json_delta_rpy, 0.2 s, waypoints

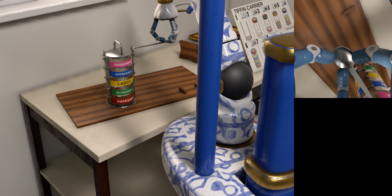R 545 -39 1053, -10 -1 -100, -58 81 5, 25, tips 0 -22 132, 19 11 133, -15 8 131. Camera -723 571 1531, 82 -34 -46, -39 -92 -3

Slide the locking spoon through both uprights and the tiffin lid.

{"arm": {"position": {"x": 0.3, "y": 1.0, "z": -0.1}, "rotation": {"roll": 0.0, "pitch": 0.0, "yaw": -0.2}, "grip": 0.07, "thumb": {"thumb_x": 0.0, "thumb_y": 11.1, "thumb_z": -7.0}, "index": {"index_x": -18.3, "index_y": -14.8, "index_z": -18.0}, "middle": {"middle_x": 12.7, "middle_y": -4.0, "middle_z": -8.1}}}
